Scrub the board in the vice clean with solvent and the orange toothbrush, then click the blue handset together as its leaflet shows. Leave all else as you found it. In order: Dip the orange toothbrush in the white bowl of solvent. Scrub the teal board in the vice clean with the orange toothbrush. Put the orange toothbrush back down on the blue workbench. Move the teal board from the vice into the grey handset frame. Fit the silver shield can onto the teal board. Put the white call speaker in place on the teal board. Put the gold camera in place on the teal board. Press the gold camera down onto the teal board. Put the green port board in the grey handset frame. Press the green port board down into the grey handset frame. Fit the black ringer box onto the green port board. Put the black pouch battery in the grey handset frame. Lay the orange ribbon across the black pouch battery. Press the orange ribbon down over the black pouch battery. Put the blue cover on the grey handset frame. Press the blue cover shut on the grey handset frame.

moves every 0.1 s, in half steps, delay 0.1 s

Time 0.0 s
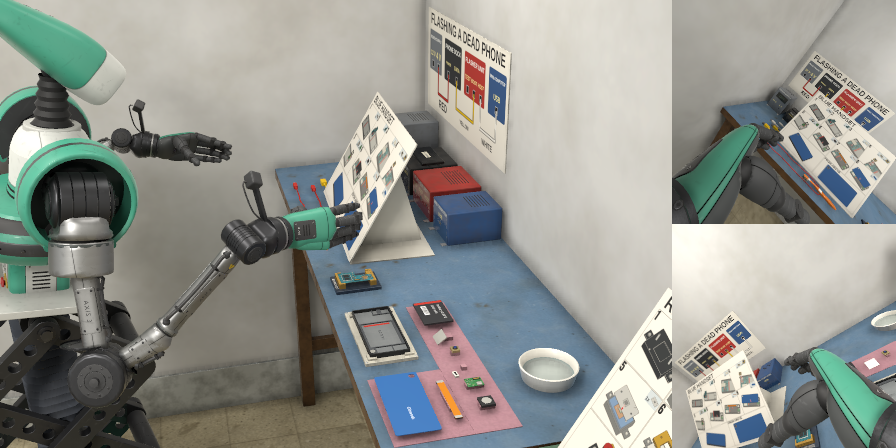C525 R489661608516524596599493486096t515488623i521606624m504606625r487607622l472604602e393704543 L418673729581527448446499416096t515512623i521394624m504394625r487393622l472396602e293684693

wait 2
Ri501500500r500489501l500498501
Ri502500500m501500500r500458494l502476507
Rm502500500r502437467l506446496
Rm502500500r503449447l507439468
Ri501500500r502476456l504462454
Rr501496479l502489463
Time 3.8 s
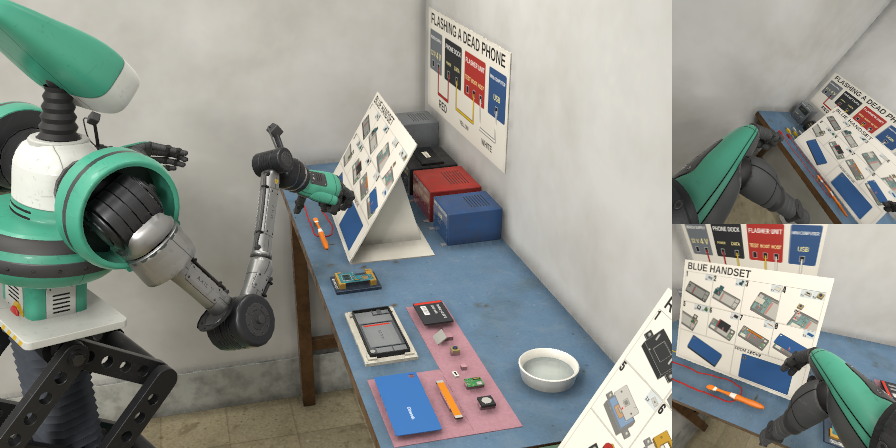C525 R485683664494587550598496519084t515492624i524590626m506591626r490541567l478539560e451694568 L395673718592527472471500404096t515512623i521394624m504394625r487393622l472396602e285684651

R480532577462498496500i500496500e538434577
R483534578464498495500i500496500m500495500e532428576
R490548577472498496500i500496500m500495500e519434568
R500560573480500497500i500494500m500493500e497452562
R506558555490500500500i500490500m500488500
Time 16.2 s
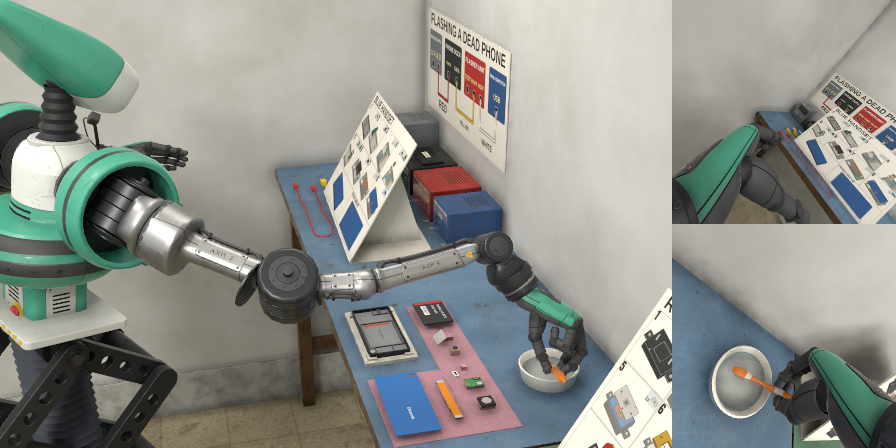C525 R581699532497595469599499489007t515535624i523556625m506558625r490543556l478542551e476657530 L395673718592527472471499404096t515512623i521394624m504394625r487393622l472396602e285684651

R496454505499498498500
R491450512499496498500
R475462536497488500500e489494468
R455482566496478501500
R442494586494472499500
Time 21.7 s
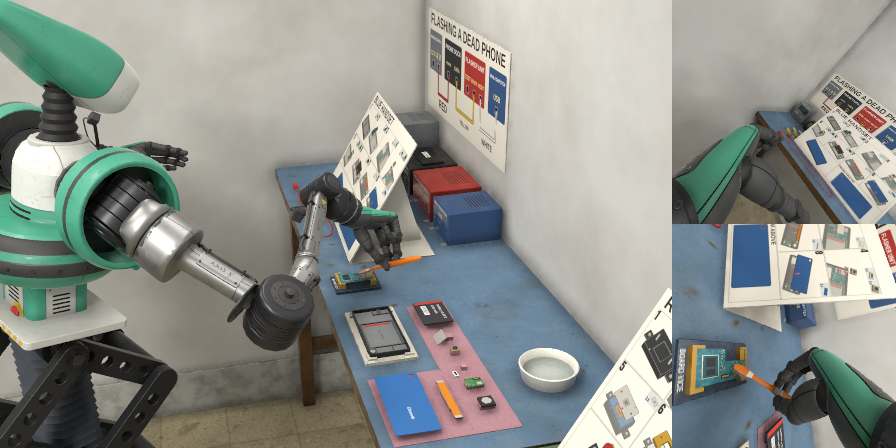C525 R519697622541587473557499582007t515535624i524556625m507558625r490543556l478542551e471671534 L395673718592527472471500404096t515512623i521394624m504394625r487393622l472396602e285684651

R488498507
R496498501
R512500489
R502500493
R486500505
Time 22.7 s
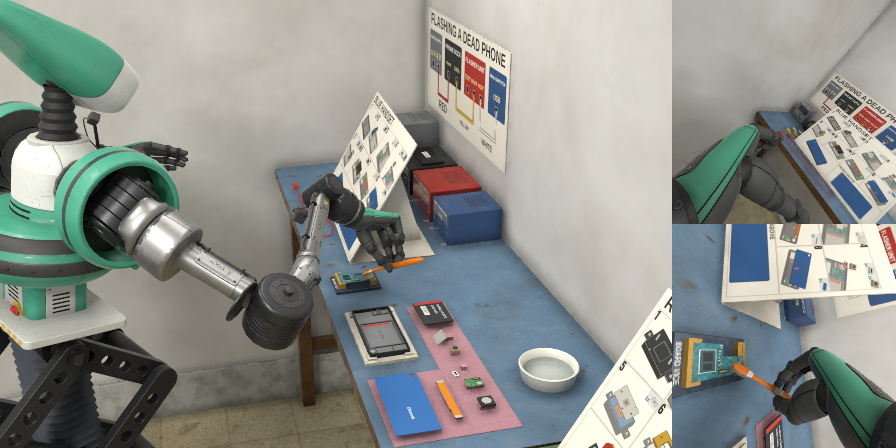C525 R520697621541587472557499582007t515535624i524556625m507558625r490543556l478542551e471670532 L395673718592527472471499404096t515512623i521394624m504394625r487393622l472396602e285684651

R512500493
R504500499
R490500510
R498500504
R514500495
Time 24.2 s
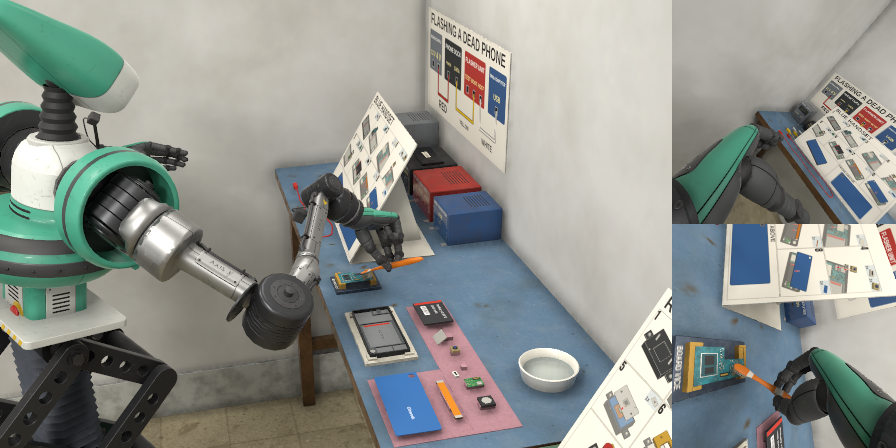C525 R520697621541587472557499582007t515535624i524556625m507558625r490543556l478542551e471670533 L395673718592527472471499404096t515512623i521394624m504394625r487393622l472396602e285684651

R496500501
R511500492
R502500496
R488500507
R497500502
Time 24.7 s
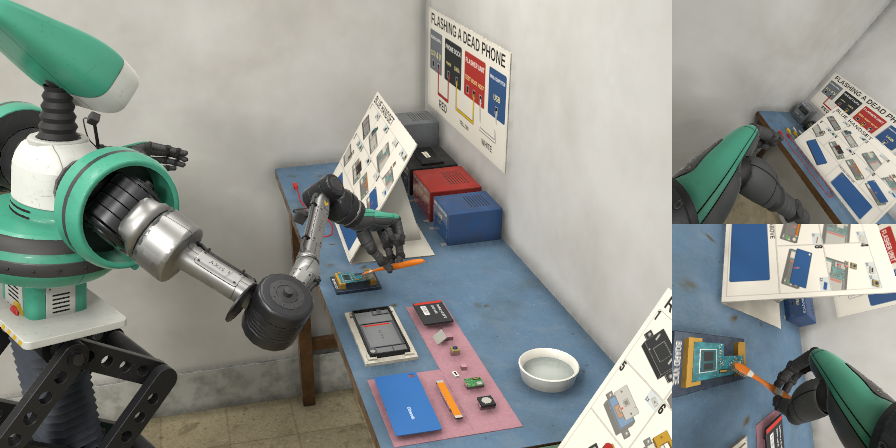C525 R520697621541587472557499582007t515535624i524556625m507558625r490543556l478542551e471670532 L395673718592527472471499404096t515512623i521394624m504394625r487393622l472396602e285684651

R512500493
R504500499
R490500510
R499500506
R514500495
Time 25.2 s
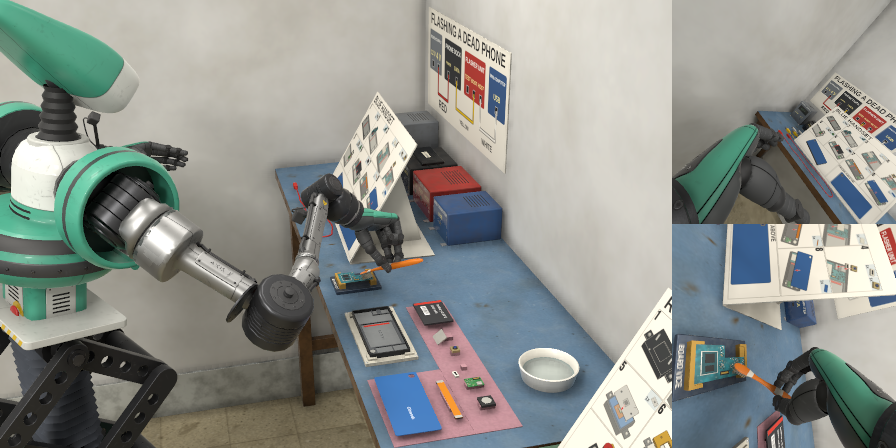C525 R519697622541587473557499582007t515535624i524556625m507558625r490543556l478542551e471671533 L395673718592527472471500404096t515512623i521394624m504394625r487393622l472396602e285684651

R504500499
R489500508
R497500502
R511500492
R503500498
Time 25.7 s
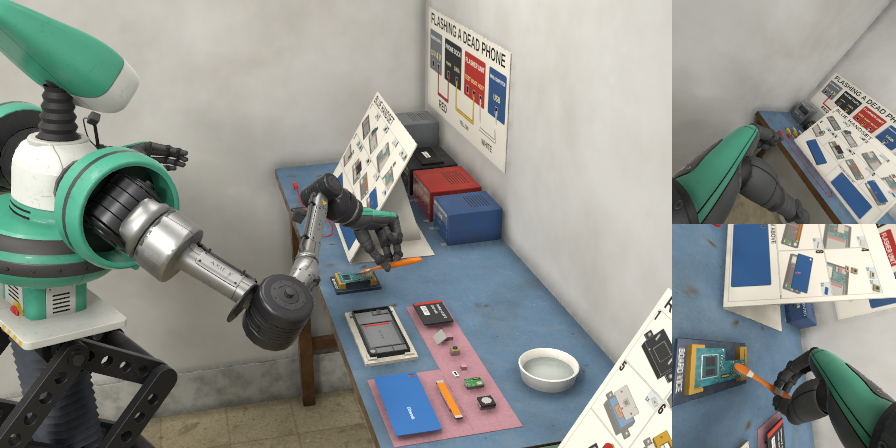C525 R520697622541587473557499582007t515535624i524556625m507558625r490543556l478542551e471671534 L395673718592527472471500404096t515512623i521394624m504394625r487393622l472396602e285684651

R488500507
R496500501
R512498489
R508486491
R498470501e510486503
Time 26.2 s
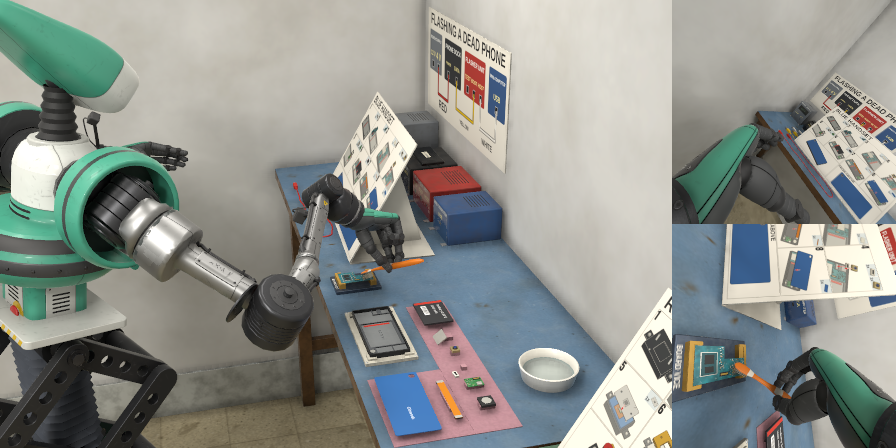C525 R521697621541587472557499582007t515535624i524556625m507558625r490543556l478542551e471671533 L395673718592527472471499404096t515512623i521394624m504394625r487393622l472396602e285684651

R505452506
R518440504
R524438502
R524444502
R516466501
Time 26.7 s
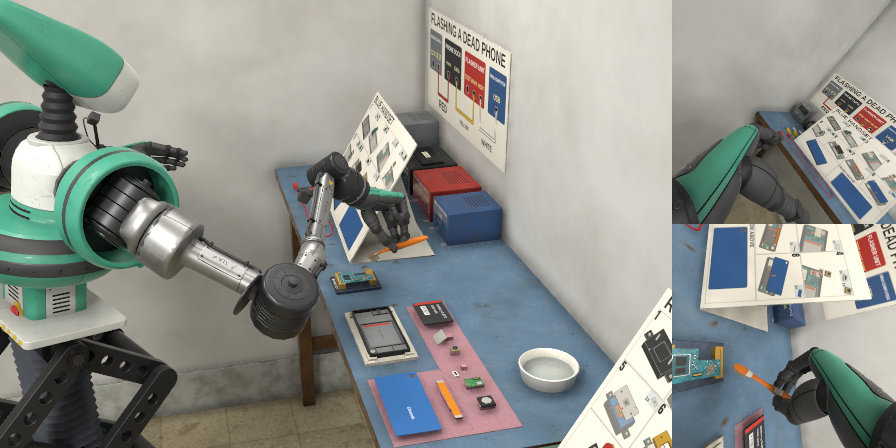C525 R524685622541587472557499582007t516535624i524556625m507558624r490543556l478542551e474667536 L395673718592527472471499404096t515512623i521394624m504394625r487393622l472396602e285684651

hold
R500498500
hold
hold
hold
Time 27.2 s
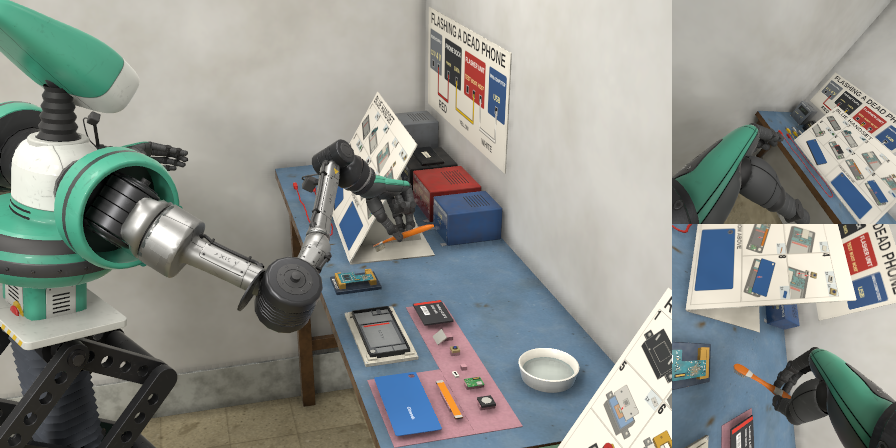C525 R526680622541587472557499582007t516535624i524556625m507558624r490543556l478542551e475666538 L395673718592527472471499404096t515512623i521394624m504394625r487393622l472396602e285684651

R493514500497498500500
R484530502497496500500
R481536502496496498500
R480534500
R480536500497498500500
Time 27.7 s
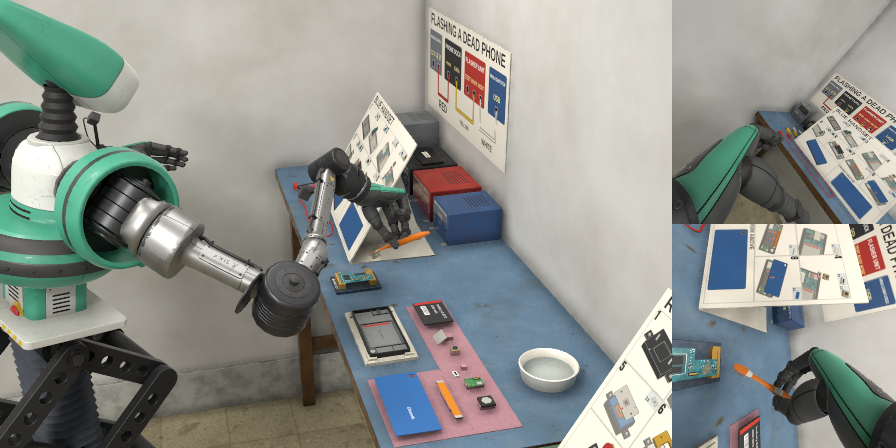C525 R523685622542586472555500583007t516535624i524556625m507558624r490543556l478542551e474667536 L395673718592527472471499404096t515512623i521394624m504394625r487393622l472396602e285684651

R481536502496496501500
R488532501
R494524499
R500518497
R508512494
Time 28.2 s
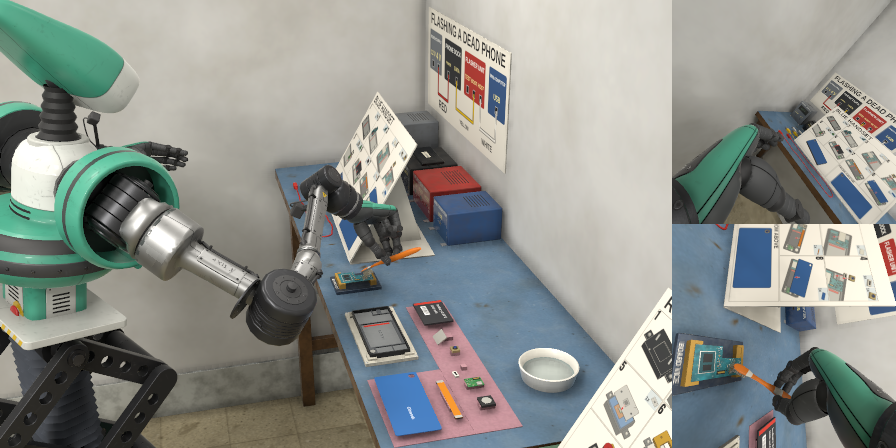C525 R519694622543585470554502584007t516535624i524556625m507558624r490543556l478542551e472670535 L395673718592527472471499404096t515512623i521394624m504394625r487393622l472396602e285684651

R510512493
R508510494t502516495m499494498
R492506503499500498500
R482502509
R494500502
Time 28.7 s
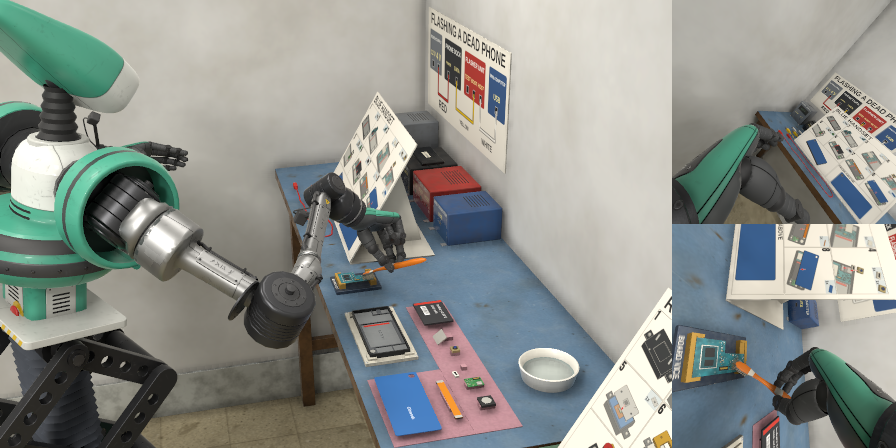C525 R521697621543585470554502584007t515535624i524556625m506558625r490543556l478542551e471670534 L395673718592527472471500404096t515512623i521394624m504394625r487393622l472396602e285684651

R511500492
R504500495
R488500507
R497500502
R512500493
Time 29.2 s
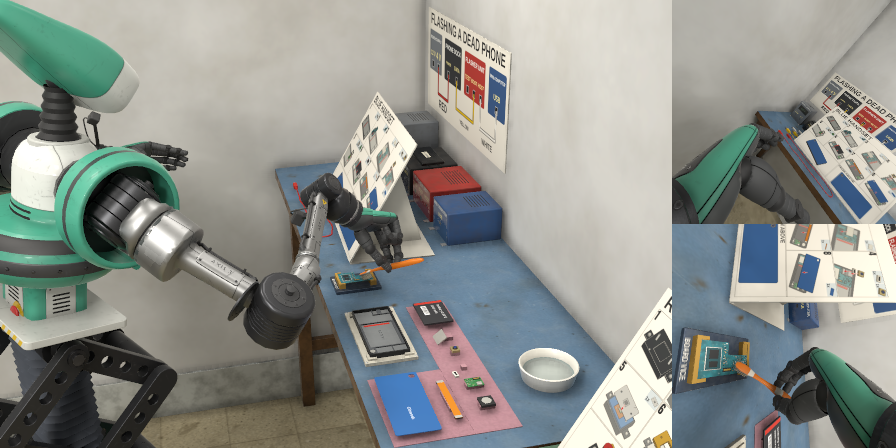C525 R519697622543585470554502584007t515535624i524556625m506558625r490543556l478542551e471670534 L395673718592527472471500404096t515512623i521394624m504394625r487393622l472396602e285684651

R504500499
R490500510
R498500504
R514500495
R506500498
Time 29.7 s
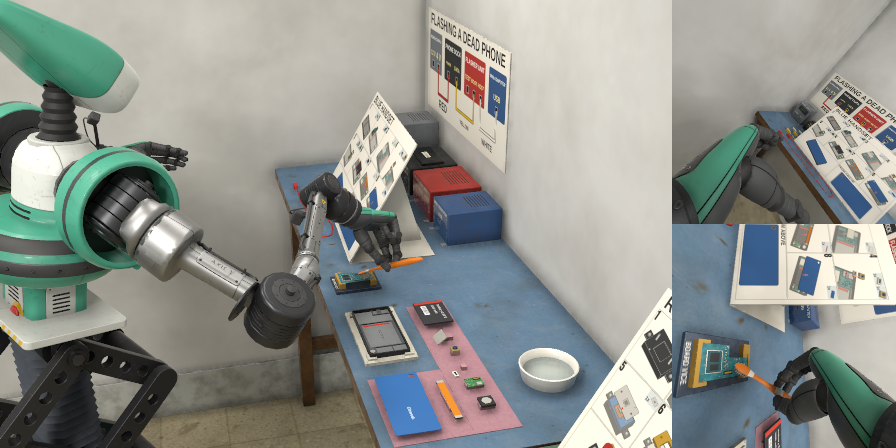C525 R519697622543585470554502584007t515535624i524556625m506558625r490543556l478542551e471671534 L395673718592527472471500404096t515512623i521394624m504394625r487393622l472396602e285684651

R489500508
R495500504
R512500493
R505500496
R488500507
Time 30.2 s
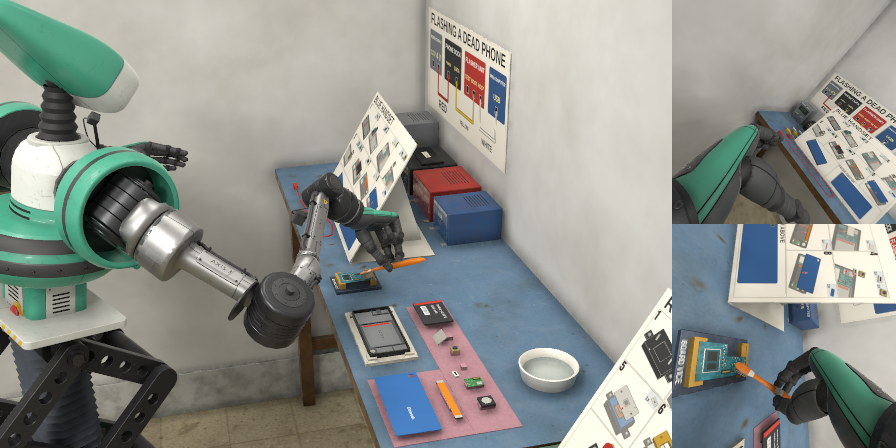C525 R521697622543585470554502584007t515535624i524556625m506558625r490543556l478542551e471670534 L395673718592527472471499404096t515512623i521394624m504394625r487393622l472396602e285684651

R496500501
R510500490
R502500493
R486500505
R496500501m500493496
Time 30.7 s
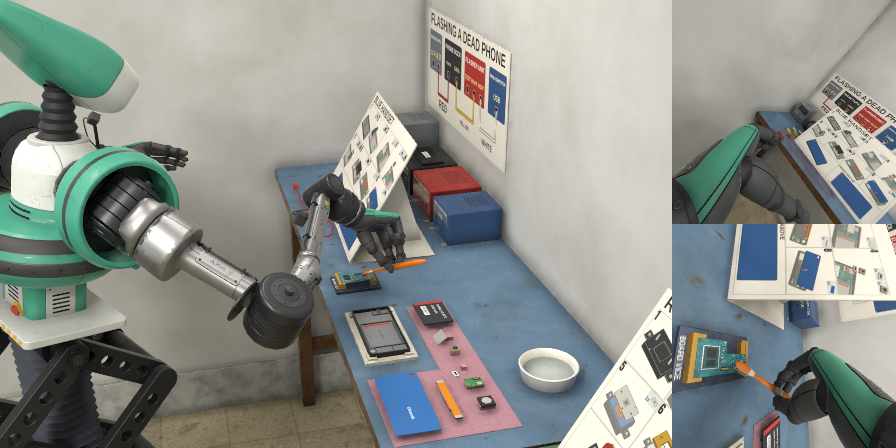C525 R521697621543585470554502584007t515535624i524556625m506558625r490543556l478542551e471670534 L395673718592527472471499404096t515512623i521394624m504394625r487393622l472396602e285684651

R511500492
R504500495
R488500507
R497500502e503496500
R512500493e504490492
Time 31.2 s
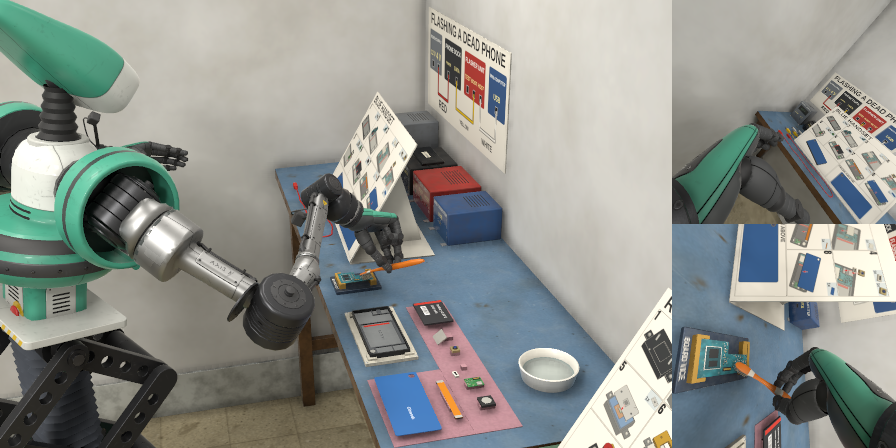C525 R519697622543585470554502584007t515535624i524556625m506558625r490543556l478542551e471671534 L395673718592527472471500404096t515512623i521394624m504394625r487393622l472396602e285684651

R504500499
R490500510
R498500504
R514498492
R511484492
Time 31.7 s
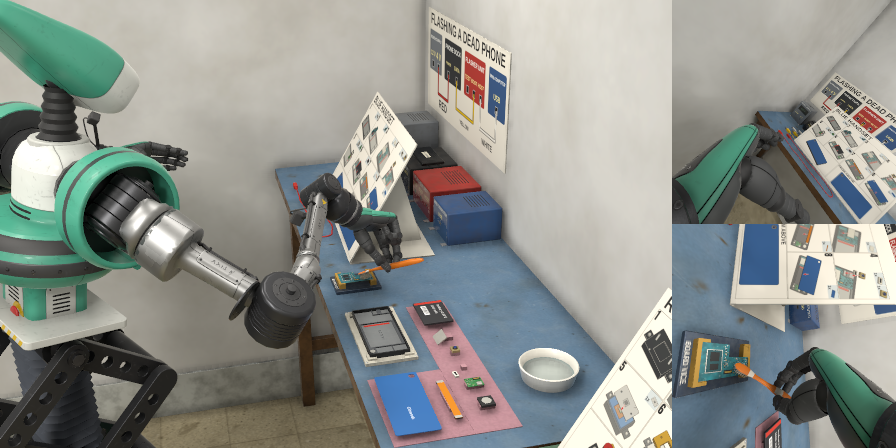C525 R520697622543585470554502584007t515535624i524556625m506558625r490543556l478542551e471670534 L395673718592527472471499404096t515512623i521394624m504394625r487393622l472396602e285684651

R498468501
R504452505
R516440505
R522438503
R522444503
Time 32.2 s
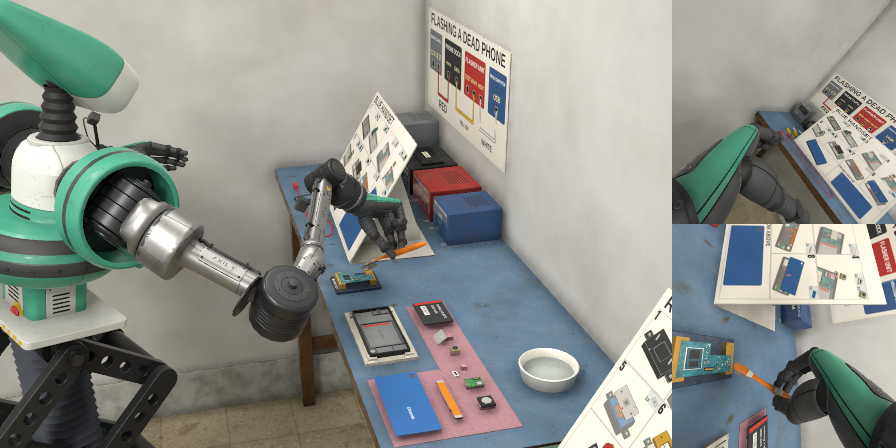C525 R523688622544585470554502584007t515535624i524556625m506558624r490543556l478542551e473668536 L395673718592527472471500404096t515512623i521394624m504394625r487393622l472396602e285684651

R516466501
hold
hold
hold
R478502514506508505500
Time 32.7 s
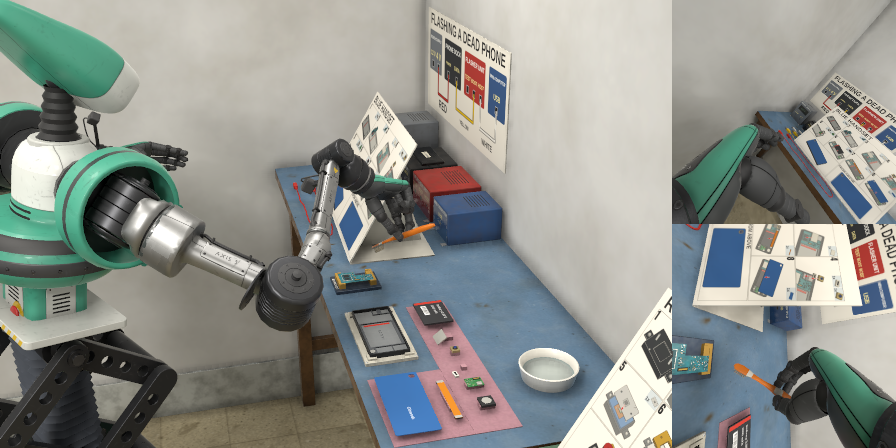C525 R526680622543585470554502584007t515535624i524556625m506558624r490543556l478542551e475665538 L395673718592527472471499404096t515512623i521394624m504394625r487393622l472396602e285684651

R454508532512516509500
R436510545518524511500
R430512550520528513500
R428514554521528514500
R429514556521528514500
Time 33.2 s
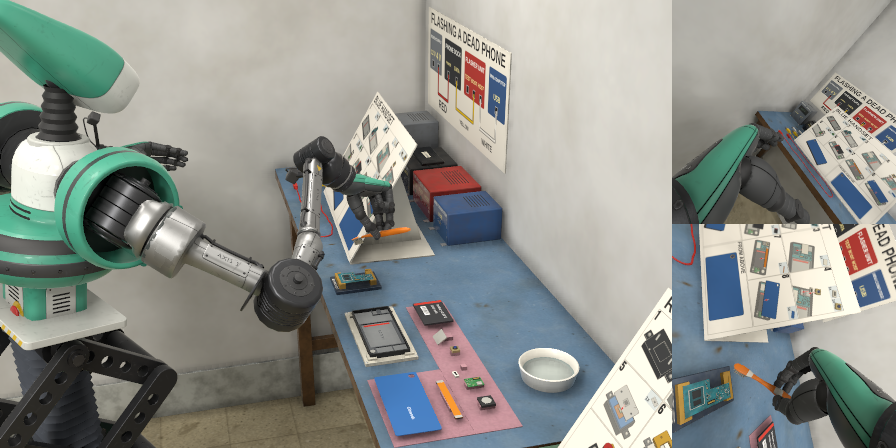C525 R513683631532591475567498574007t515535624i524556625m506558624r490543556l478542551e474671547 L395673718592527472471499404096t515512623i521394624m504394625r487393622l472396602e285684651

R433516560521528514500e484524562
R439520568521528514500
R446522578521528514500
R451524584519528516500
R461526592521526514500
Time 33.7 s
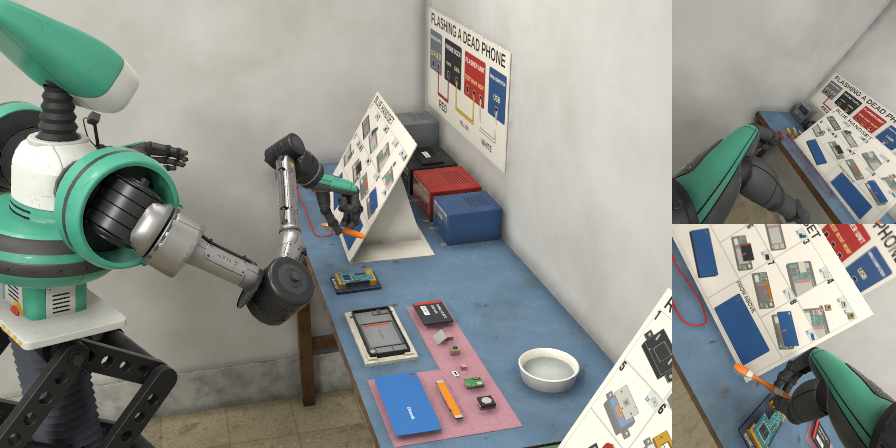C525 R495688649514598487584495554007t515535624i524556625m506558624r490543556l478542551e468678565 L395673718592527472471500404096t515512623i521394624m504394625r487393622l472396602e285684651

R469530596520526513500
R473530598520526513500e468498577
R476530598518524511500e479482568
R483540590517520510500e479482558
R489550578513516508500e473490550
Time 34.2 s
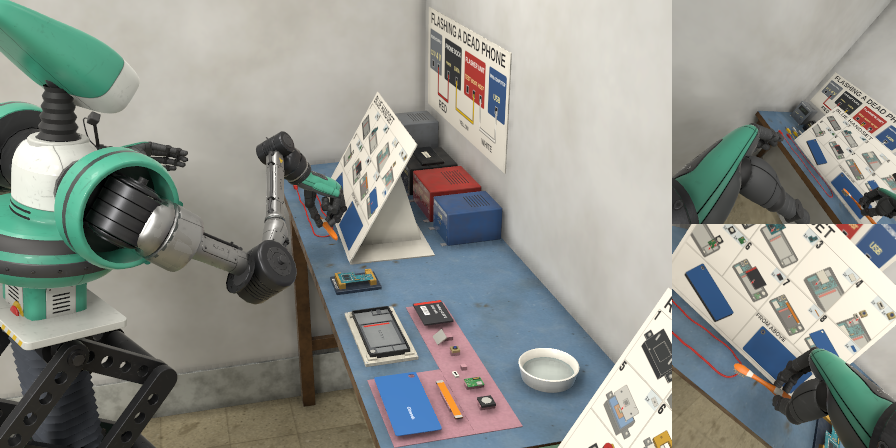C525 R486696675500600503595500531007t515535624i524556625m506558624r490543556l478542551e460678586 L395673718592527472471499404096t515512623i521394624m504394625r487393622l472396602e285684651

R495554554508510504500
R502550529m499494498
R504538509
R503522500
hold
